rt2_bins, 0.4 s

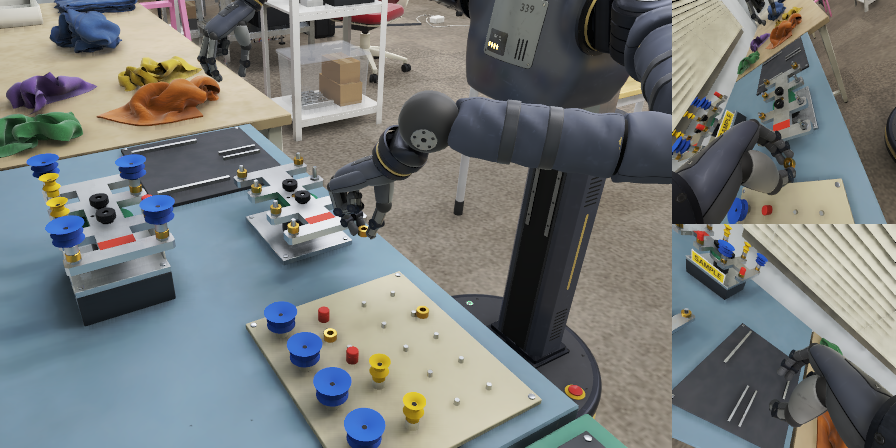R 536 -348 183, 0 0 -100, 100 0 0, 37, tips 15 21 124, 24 72 125, 6 73 125, -10 40 66, -21 39 59. L 529 164 90, -1 0 -100, -34 94 1, 10, tips 15 -33 124, 24 -59 125, 6 -58 125, -10 -42 56, -22 -42 51. Base. Camera 934 791 547, -42 -74 -52, -87 49 1

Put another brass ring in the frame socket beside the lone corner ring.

0 128 128 128 128 128 128 157 128 128 128 128 128 128 128 128 128 128 128 128 128 128 128 120 59 144 128 127 203 255 128 128 128 128 128 128 128 128 128 128 128 128 128 128 128 128 128 128
